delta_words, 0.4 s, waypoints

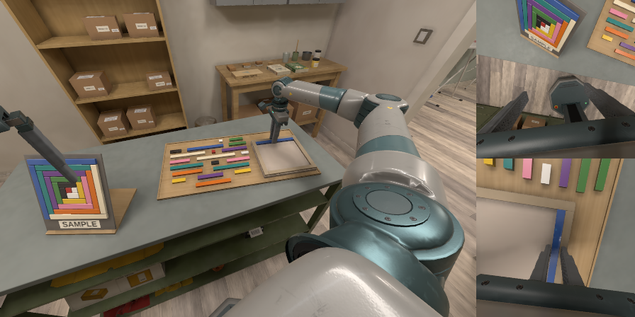R 177 540 700, 0 100 0, -19 -1 98, 23. L -377 258 176, 0 100 0, 77 0 64, 128. Base. Head -40 44. Camera 1441, 0 69 72, 100 0 0

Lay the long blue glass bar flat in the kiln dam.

R left 34 up 25 near 4 tipaway 0 L right 0 tipaway 0
